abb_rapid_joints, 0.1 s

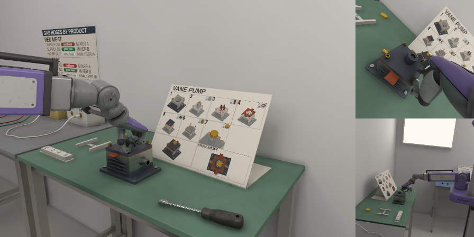R joints -1 80 30 12 -45 -19, 656 56 913, -1 1 -100, 97 26 0, 0, tips 13 39 104, 20 55 102, 7 32 70, -8 29 64, -17 31 56. Torso joints 699. Base. Camera 194 -651 1235, 67 70 -25, 73 -69 -1
MoveAbsJ [-1.2,80.4,30.1,12.1,-45.2,-19.3], vmax, fine, tool0;
g_MoveTo 0.0;
Set_thumb [13.2,38.7,104.4];
Set_index [19.6,55.4,102.4];
Set_middle [7.2,32.1,70.4];
Set_ring [-7.6,28.6,64.2];
Set_little [-16.7,30.6,56.1];
Set_torso [699.5];
Set_base [0.0,0.0,0.0];

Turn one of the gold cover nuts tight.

MoveAbsJ [-1.6,80.1,26.5,10.7,-44.2,-16.7], vmax, fine, tool0;
Set_thumb [20.8,60.0,86.2];
Set_index [23.4,37.4,88.5];
Set_middle [7.1,32.1,70.8];
Set_ring [-7.8,29.3,63.1];
Set_little [-16.3,30.5,57.4];
Set_base [-0.2,0.1,0.0];
